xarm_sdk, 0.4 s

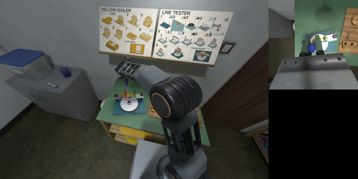R 527 361 314, 58 13 -80, 22 -98 0, 15. Base. Camera 17 184 774, 65 15 -74, 22 -98 0
arm.set_servo_cartesian([526.7, 360.5, 314.4, 180.0, -36.6, 12.5])
arm.set_gripper_position(134)
base.move(0.0, 0.0, 0.0)

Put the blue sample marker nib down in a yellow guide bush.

arm.set_servo_cartesian([512.3, 414.6, 293.2, 180.3, -36.5, 13.5])
arm.set_gripper_position(61)
